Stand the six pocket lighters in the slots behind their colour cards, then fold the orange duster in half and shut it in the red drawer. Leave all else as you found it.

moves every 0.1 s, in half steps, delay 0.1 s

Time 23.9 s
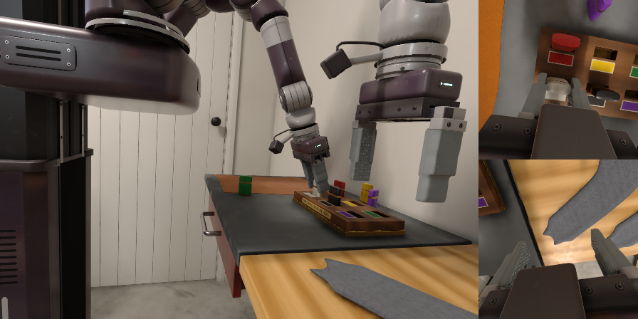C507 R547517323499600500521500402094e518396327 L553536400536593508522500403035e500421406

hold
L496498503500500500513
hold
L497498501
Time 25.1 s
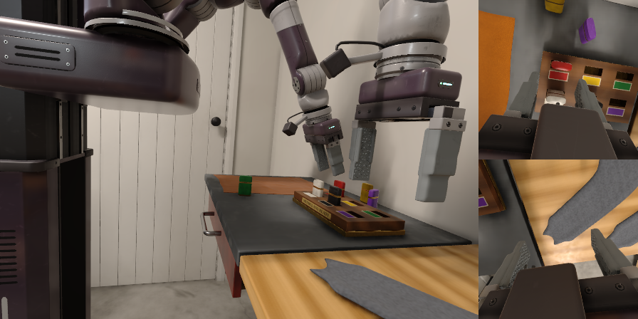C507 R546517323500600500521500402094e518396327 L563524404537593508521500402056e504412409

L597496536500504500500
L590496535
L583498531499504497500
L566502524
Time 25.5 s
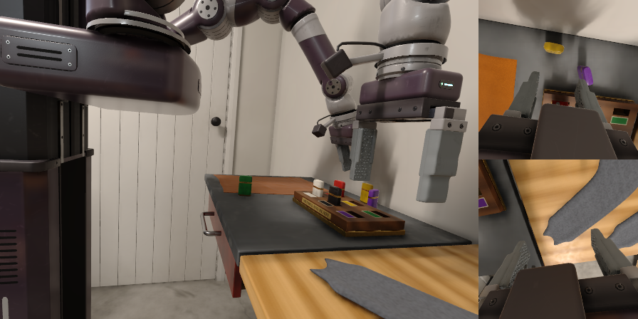C507 R547517323500600500521500402094e518396327 L583525411536593507519500402056e515418414

L542510515
L520510509
L505504503
L499500502
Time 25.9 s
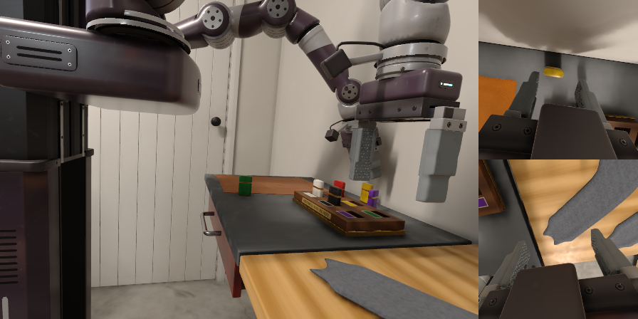C507 R547517323499600500521500402094e518396327 L591527414537593506518499402056e519426417

hold
hold
L507510508
L515522515
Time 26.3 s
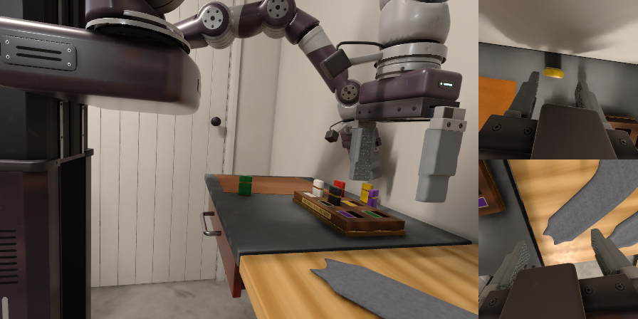C507 R546517323499600500521500402094e518396327 L591527414537593506518499402056e519426417

L513538514
L509546509
L503542506
L499528502500500500460
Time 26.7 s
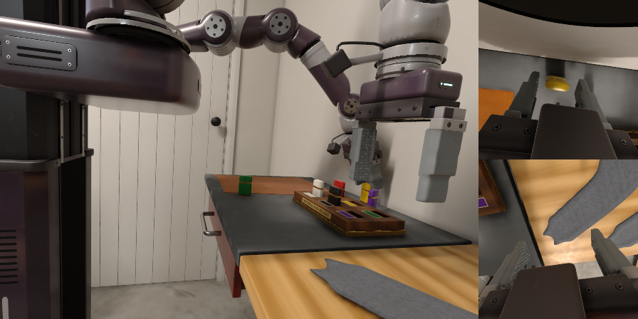C507 R547517323499600500521500402094e518396327 L594536417537593506518499402056e521435418

L497512501500500500460
L497504501501500498460
L497500501501500498490
L497500501500500500490
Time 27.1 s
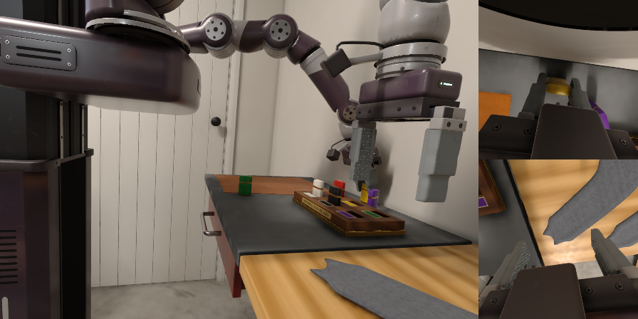C507 R546517323500600500521500402094e518396327 L594539417537593507518500402035e521439418

L497500501500500500490
hold
hold
hold
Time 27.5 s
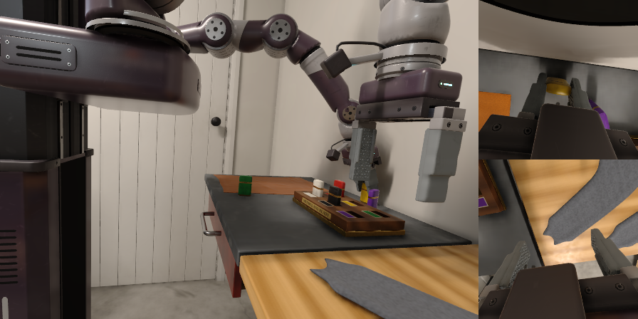C507 R546517323499600500521500402094e518396327 L594539417537593507518500402035e521439418

L497478501
L497452501
L497420501
L491406495
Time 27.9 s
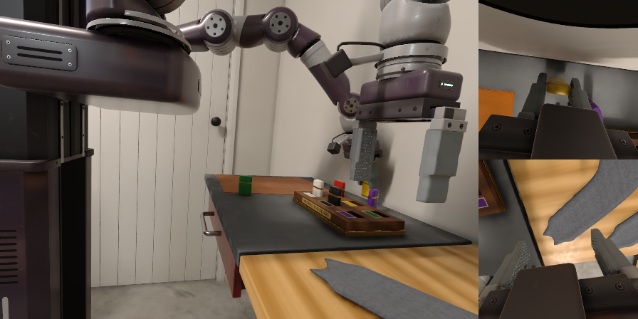C507 R547517323499600500521500402094e518396327 L594532417537593507518500402035e521434418

L473420470499498502500
L454448441499496502500
L443474424500496500500
L438492417
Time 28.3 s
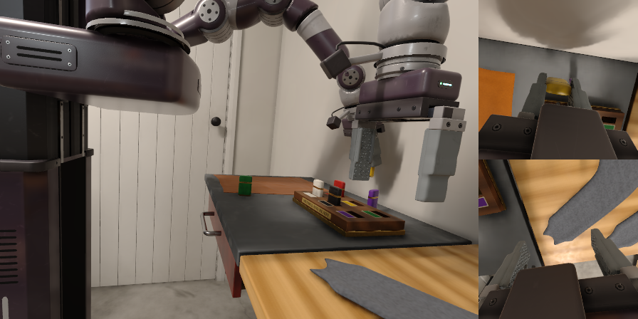C507 R546517323499600500521500402094e518396327 L588518408537593507520500402035e516419415

L433498414500498500500
L435504418499496502500
L448528436e489506453
L465550459e502530462
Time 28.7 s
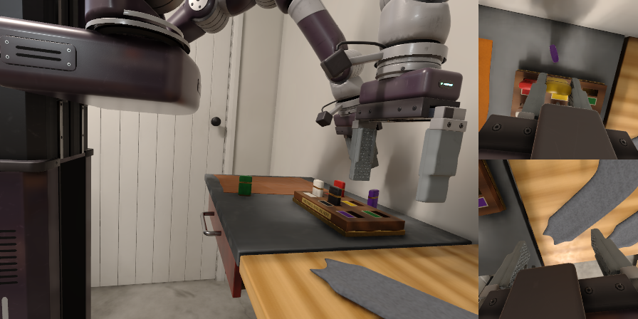C507 R546517323499600500521500402094e518396327 L575519390537593508522500403035e510414403

L484552480e509536480
L493538496e509530491
L497516501e504514497
Le500508496
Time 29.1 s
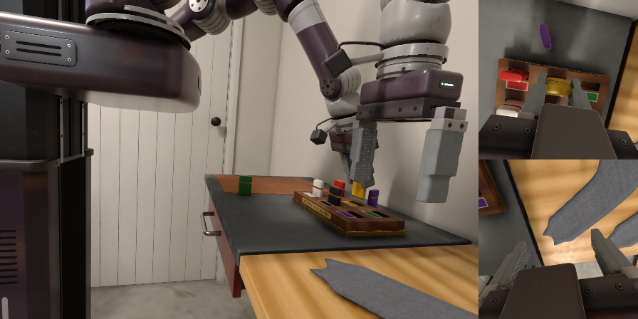C507 R547517323499600500521500402094e519396327 L572529386536593508522500403035e511420398

hold
hold
L496506503501498498500
L495516504
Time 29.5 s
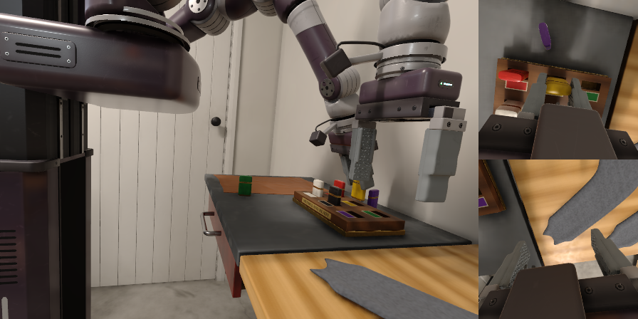C507 R546517323499600500521500402094e519396327 L572529386536593508523500403035e511421398

L498520504
L498520504
L497520501
L497518501
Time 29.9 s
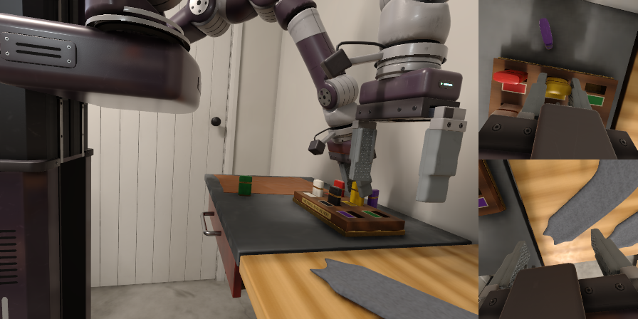C507 R547517323499600500521500402094e519396327 L572534386537593509523500403035e512424397

L497510501
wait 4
L496498503
hold
hold
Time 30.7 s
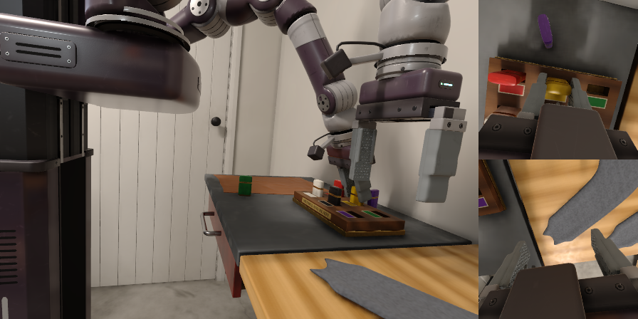C507 R547517323499600500521500402094e519396327 L572536386537593509523500403035e512427397

hold
L498498504500500500513
hold
L497498501
hold
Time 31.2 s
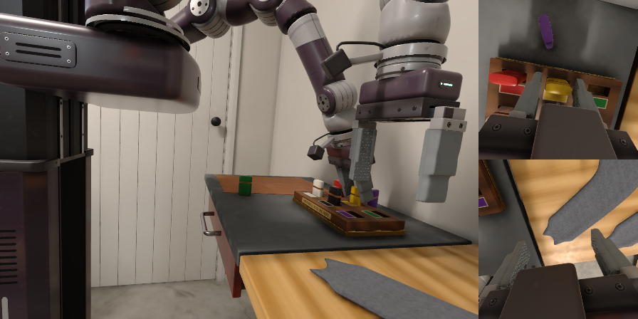C507 R547517323499600500521500402094e519396327 L572536386537593509523500403048e512427397

R492500511500500500460 L497486501
R484502530500502500460 L497464501
R473502556498504499460 L487448516497500505500
R462504579500504500476 L468442539495500518500
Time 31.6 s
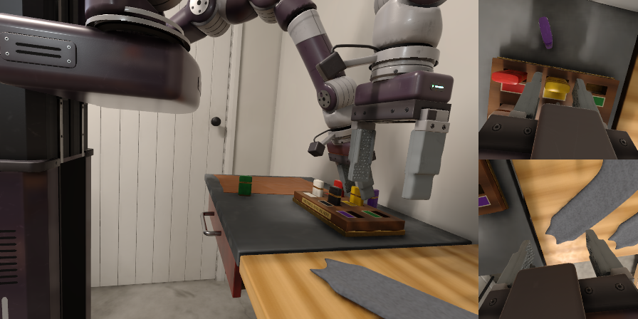C507 R545517325499600500521500402064e519396329 L572533386537593509523500403048e511424398

R457506593500506500500 L452452565494498528500
R453508597500506500500 L439474581494500537500
R453506597503506499500 L431490586492500541500
R453508597502506501500 L430492588492500536500
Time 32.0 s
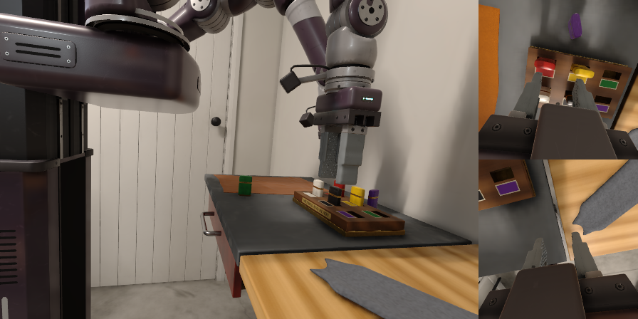C507 R537519344500600499517499401040e517395343 L563523398519598505524500403048e511412407

R453508597502506501500 L432492588493500526500
R451508596502506501500 L435492592
R451506596502506501500 L437490593500500504500
R452506599503506499500 L439490592
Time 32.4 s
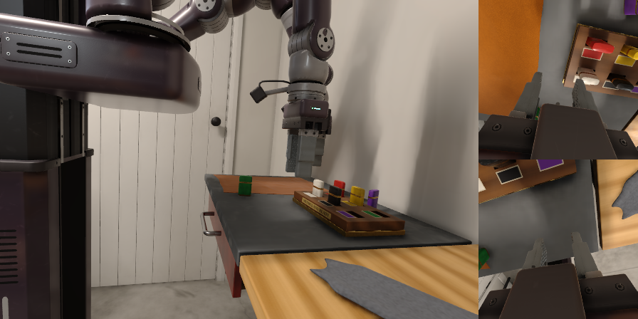C507 R527521364499600499512499401040e513396359 L549522417501600500524499403048e510406421

R452508599503506499500 L439492592
R453508597502506501500 L438492594
R453508597502506501500 L439490592
R453506597502506501500 L439492592
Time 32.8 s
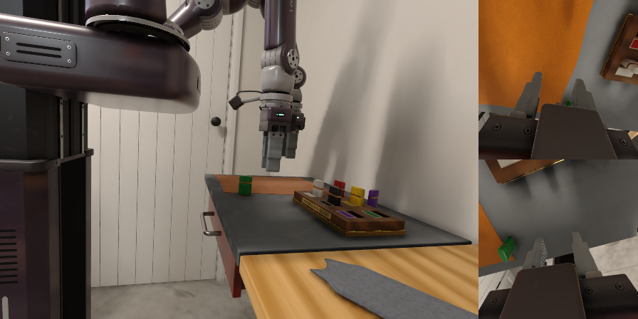C507 R517523385500600499508499400040e505398374 L536520437501600499524499403048e505400434

R454506594502506501500 L440492591
R458508587502506501500 L440490591
R466510568 L442490587
R477514542502502501500 L444492583
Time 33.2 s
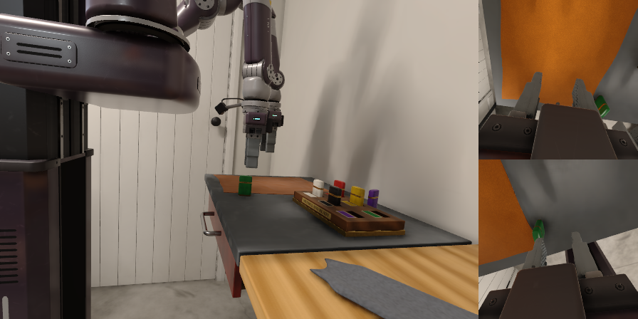C507 R508525405500600499503499400040e496402387 L523518457501600499523499403048e499396448

R487512520 L453494566
L468494547
R498500499 L481496526
R501498498503502499500 L491498509
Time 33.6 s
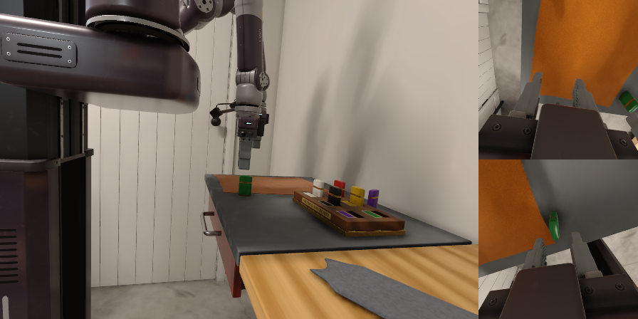C507 R504527411499600499502499400040e493405391 L513517471501600499524499403048e492394458

hold
hold
hold
hold
